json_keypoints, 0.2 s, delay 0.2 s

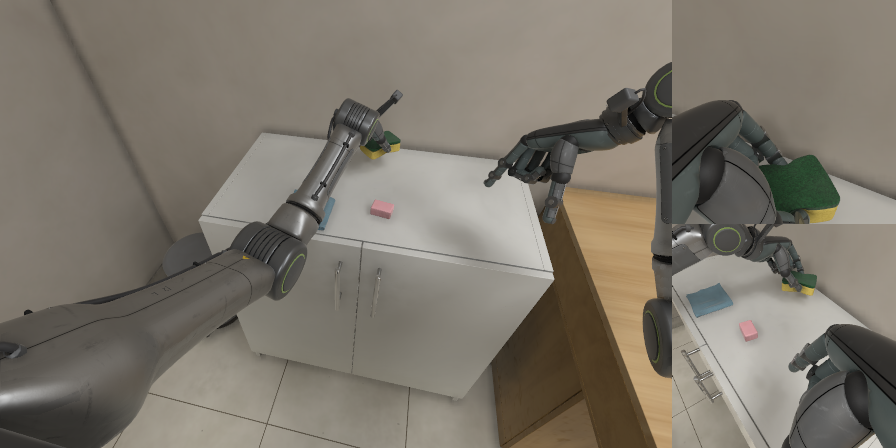R 662 -201 169, -37 26 -89, 80 57 -17, 83, tips 18 -13 147, 18 124 148, 8 52 89, -12 48 79, -25 46 71. L 942 76 79, 44 -45 -78, -77 -64 -6, 27, tips 18 -24 148, 18 -84 149, 7 -53 77, -12 -51 68, -26 -49 62. Head 13 45. Camera 137 16 561, 69 16 -71, 22 -98 0
{"right": {"points": [706.8, -232.1, 275.9, 620.4, -230.6, 177.9, 703.3, -172.1, 159.9], "thumb": [18.0, -12.8, 146.9], "index": [17.7, 124.0, 147.7], "middle": [7.6, 52.2, 89.0], "ring": [-12.0, 47.6, 79.0], "little": [-25.2, 46.1, 71.4]}, "left": {"points": [889.5, 130.8, 172.6, 924.1, 61.3, 78.1, 960.0, 91.3, 80.8], "thumb": [18.4, -23.9, 147.6], "index": [17.7, -84.2, 148.9], "middle": [7.2, -52.9, 77.1], "ring": [-11.8, -50.7, 68.2], "little": [-25.8, -48.8, 61.8]}, "head": [0.220, 0.779]}

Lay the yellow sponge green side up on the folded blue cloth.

{"right": {"points": [706.7, -231.8, 275.9, 620.4, -230.5, 177.9, 703.3, -172.0, 159.9], "thumb": [17.7, -12.6, 147.0], "index": [18.4, 124.4, 147.8], "middle": [7.7, 52.1, 88.9], "ring": [-12.1, 48.0, 79.3], "little": [-25.3, 46.3, 71.8]}, "left": {"points": [830.4, 195.1, 192.4, 846.6, 120.9, 98.1, 876.7, 132.4, 99.8], "thumb": [18.3, -30.2, 146.8], "index": [19.0, -79.2, 148.1], "ring": [-12.0, -50.9, 68.5], "little": [-25.1, -48.4, 62.1]}}
